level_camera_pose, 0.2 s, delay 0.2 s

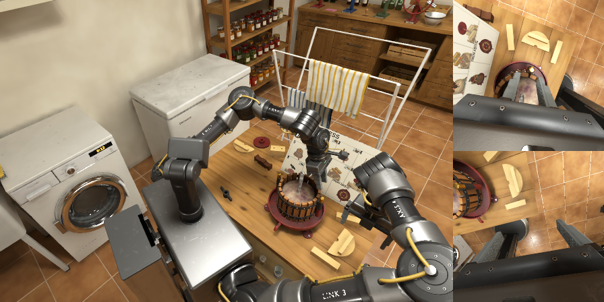R 365 724 400, 0 100 0, 70 0 -71, 110. L 318 781 641, 23 95 -21, -62 -2 -78, 34. Base. Camera 1825, -4 68 73, 100 6 0
R591681350500600500570500429110 L580695410523595479438498422034 B500500500

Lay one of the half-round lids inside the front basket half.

L572695435522597495483499401034
